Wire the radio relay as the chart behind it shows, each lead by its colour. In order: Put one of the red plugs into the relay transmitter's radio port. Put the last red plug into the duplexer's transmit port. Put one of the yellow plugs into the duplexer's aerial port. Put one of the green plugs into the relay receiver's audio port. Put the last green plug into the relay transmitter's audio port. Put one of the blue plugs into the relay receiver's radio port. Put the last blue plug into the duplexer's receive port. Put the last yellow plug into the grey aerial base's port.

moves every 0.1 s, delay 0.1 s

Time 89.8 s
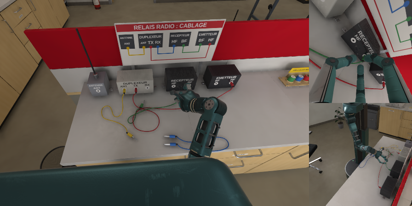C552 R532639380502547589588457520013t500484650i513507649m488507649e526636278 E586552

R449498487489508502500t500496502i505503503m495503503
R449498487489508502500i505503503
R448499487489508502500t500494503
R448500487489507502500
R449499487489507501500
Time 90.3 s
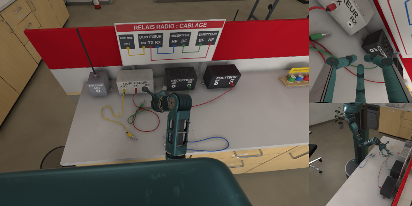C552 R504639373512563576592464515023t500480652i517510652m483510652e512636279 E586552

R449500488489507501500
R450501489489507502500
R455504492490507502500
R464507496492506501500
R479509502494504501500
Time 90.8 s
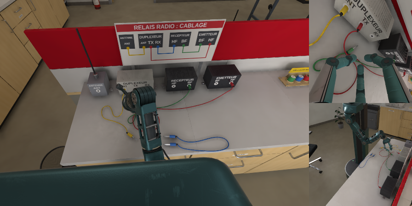C552 R480641367520576561594468509023t500480652i517510652m483510652e498632284 E586552

R494510505496502501500
R501506504
hold
R500500500
R500500500
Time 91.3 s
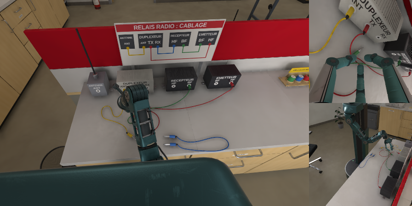C552 R478643369521579558595469509023t500480652i517510652m483510652e497631285 E586552

hold
hold
R502505505499499501500
R503510510498498501500
R505515516498497501500
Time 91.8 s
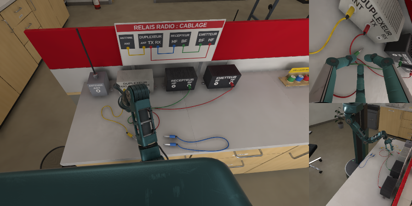C552 R479645371519580557595470511023t500480652i517510652m483510652e498631286 E586552

R506519518498496501500
R505519515498497501500
R503517509498498501500
R502514504
R500511502
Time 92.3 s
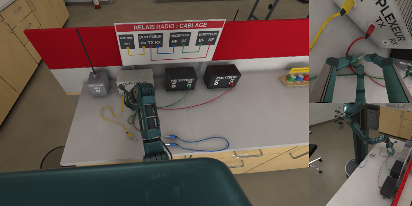C552 R481655377515582555595471516023t500480652i517510652m483510652e500629289 E586552

R500507500
R500504500t500503500i498499500m502499500
R500503499t500505500i496498500m504498500
R500503499t500505500
Rt500505500i496498500m504498500
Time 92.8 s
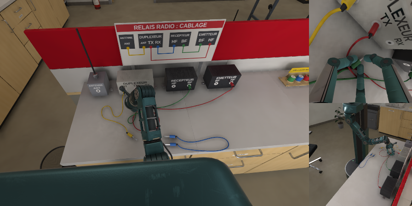C552 R481657377515582555595472516016t500484652i515508652m485508652e501630288 E586552

Rt500501499i498499499m502499499
Rt500505498i494496497m507496497
Rt500508496i490494495m511493494
R501498502t500509496i490494495m512493494
R502494503500501500500
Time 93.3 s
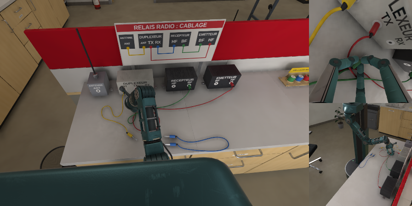C552 R481657377515582555595472516007t500486652i506503649m487507652e501630288 E586552

R504491506501506500500t500507497i498499499m509495495
R506490507501512499500t500505498i501501500m508496496
R508490507501516499500i501501501
R510492506502517499500
R512494504502517499500
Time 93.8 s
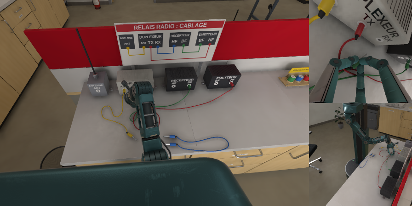C552 R485653381528581552595470495007t500486652i505503648m487507652e499627291 E586552

R513495503502517499500
R513495503502517499500
R512496503501516499500
R510496503501513499500
R507498501501509499500
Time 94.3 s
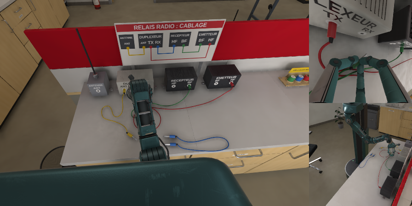C552 R492650382543579543589469467007t500486652i505503649m487507652e497626292 E586552

R504499500501505500500
hold
hold
hold
R507499499500503499500
R516497497500508499500
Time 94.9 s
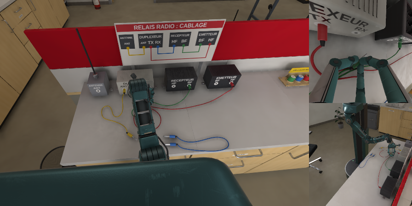C552 R494650382546579541587469461007t500486652i505503649m487507652e497626292 E586552

R525495495500512499500
R531494493501515498500
R534495491501517497500
R534496490501517497500
R533498488501517497500
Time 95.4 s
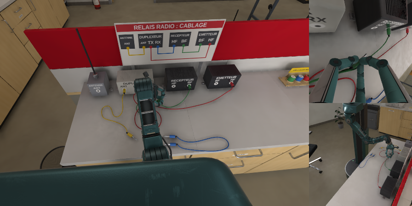C552 R511647378558576528572467439007t500486652i505503649m487507652e500626292 E586552

R533499487501518497500
R533499486501517497500
R532499485501517498500
R533500484501517498500
R533501484501516497500
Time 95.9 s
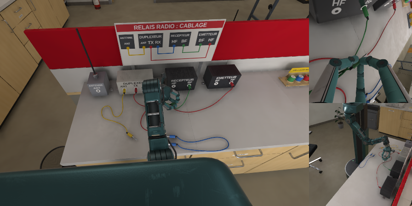C552 R528647369567573509548466419007t500486652i505503649m487507652e505628291 E586552

R535502483500510498500
R537503483
R539505483
R540507484
R537509487
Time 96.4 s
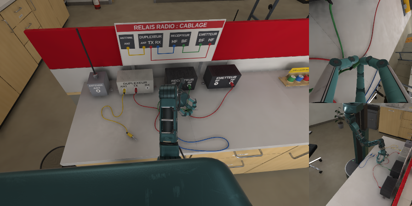C552 R548649360569572503540465415007t500486652i506503649m487507652e513632285 E586552

R534511490
R528511493
R522510495
R515509496
R510509497
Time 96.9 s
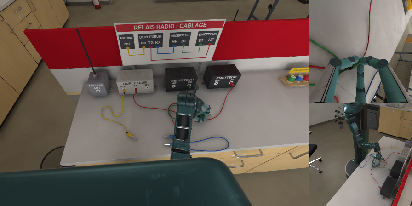C552 R562655357569572503540465415007t500486652i506503649m487507652e519635281 E586552

R505507499
R501506500
Rt500505498i501501501m506496497
Rt500504499i503502501m505497498
R500501500t500501499i505503502m502499499
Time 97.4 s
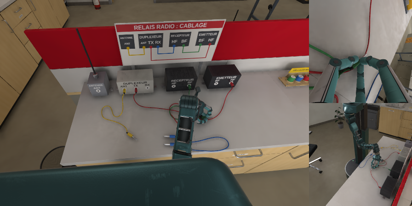C552 R564657357569572503540465415008t500485652i506504649m488507652e519635280 E586552

R500500500t500497500i508505503m498501500
Rt500495500i509505503m495503501
R499499500t500495500i508504502
R499498500m494503501
R499496500m494503501
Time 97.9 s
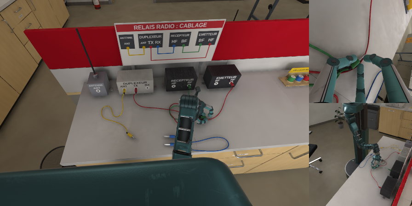C552 R563656356569572503540465415022t500480653i517510653m485509652e519635280 E586552

R498490500500500499500m495503501
R495485500501500497500m498501500
R485484499501500495500t500501500m501499500
R474487498500500495500
R469490498500500495500
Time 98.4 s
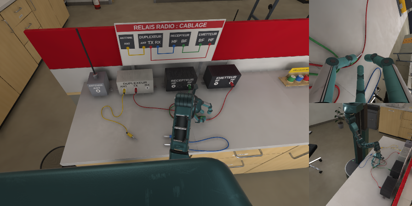C552 R557650356573568504538464415025t500480652i518510653m481511653e515635281 E586552

R469493499500501495500
R476496499500501495500
R484497499500500497500
R492498499
hold
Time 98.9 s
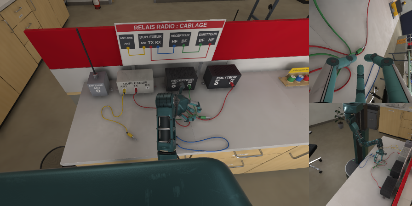C552 R546647355577563504536462415024t500480652i518510653m482510653e510636280 E586552

hold
hold
hold
R510502501500501502500
R520504502500503505500
R529506503500504508500
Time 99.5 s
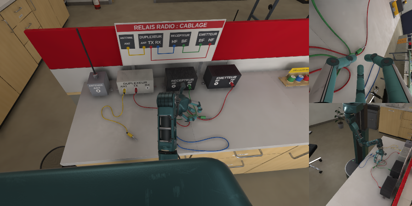C552 R551648356575566502535463414024t500480652i518510653m482510653e512635282 E586552

R531508504500504509500
R525510503500504508500
R516512501500503505500
R507512500500501502500
R502510500500500501500
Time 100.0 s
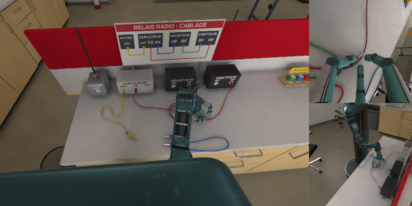C552 R561654357567574498534466412024t500480652i518510653m482510653e518633284 E586552

R500507500
R500504500t500503500i497498500m503498500
R500503500t500505500i495497500m505497500
R500502500t500505500
Rt500505500i495497500m505497500
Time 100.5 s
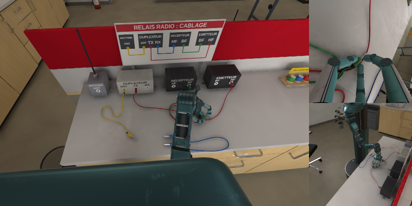C552 R561657357567574498534466412015t500485653i513508653m486508653e518634283 E586552

Rt500503499i495497498m505497498
Rt500506497i492495496m508495496
hold
Ri496498498
Rt500505498
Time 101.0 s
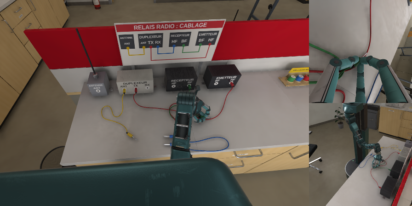C552 R561657357567574498534466412006t500487652i506503649m488507652e518634283 E586552

hold
hold
R506499503i499500500m507496497
R512498507500499500500t500506498
R515498510500494500500
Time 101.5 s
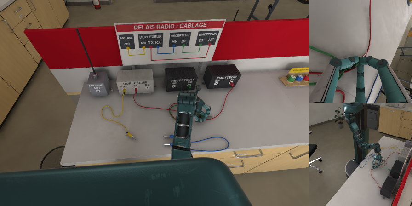C552 R564656358567574498535466412005t500487652i505503649m488507652e520633284 E586552

R514499511500489500500m507496496
R513500510500486500500
R511500509500484500500t500505498
R510500509500484500500t500504498i501501500m506497497
R509500510500484500500i502501501m505497498
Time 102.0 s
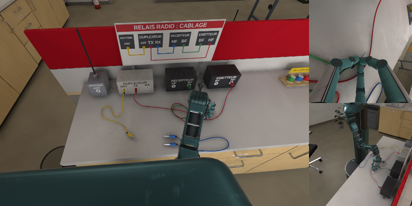C552 R570656364565574514555466424005t500487653i505503649m488507652e525632284 E586552

R509500510500484500500
R510500510500484500500
R510500510500484500500t500505498i499500500m506496497
R509500510500484500500
R509500510500484501500t500504498
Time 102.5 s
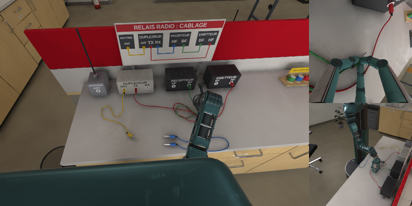C552 R575656370559574533575466444006t500487652i506504650m488507653e530630284 E586552

R509500509500485501500i501500500m505497497
R508500508501488500500t500503499i502501501m504498498
R505501505500492500500t500502499m503498499
R503499503500496500500t500501500i499500500m501499500
R501498501t500500499m499500500
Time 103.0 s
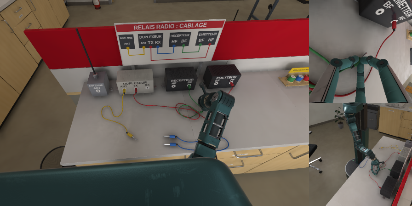C552 R578656374551574544585466459008t500486653i507504651m488507653e535628286 E586552

Rt500499500i500500499
R500499499t500498500i502501500m498501500
R500498499t500497500i503502500
R499496499t500494500i507504501m495503500
R498490499501501498500i508505502
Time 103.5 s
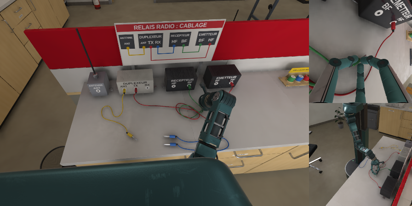C552 R578655374551574544585466459013t500483652i509505650m485509653e535628286 E586552

R495485497503502497500i507504502
R489486492504502496500i505503502
R483489487504502495500i503502501
R478493483504503494500
R477495483504503494500
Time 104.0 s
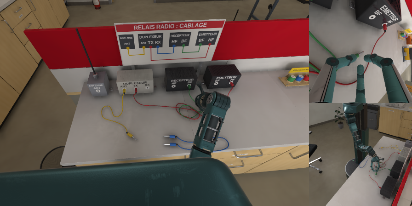C552 R571649369558567546580463453024t500480653i517510652m482510653e529634280 E586552

R481496486503503496500
R487497491502502497500
R494499495
hold
hold
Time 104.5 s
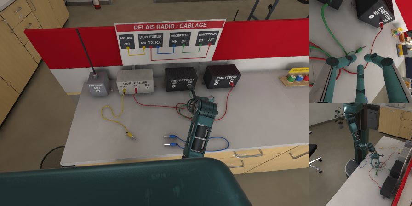C552 R565647365563563547577460450024t500480653i517510652m482510653e524638275 E586552

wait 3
R499500500 B501500500
R498500500 B502500500
R497500500 B503500500
R496500500 B504500500
R495500499 B505500500
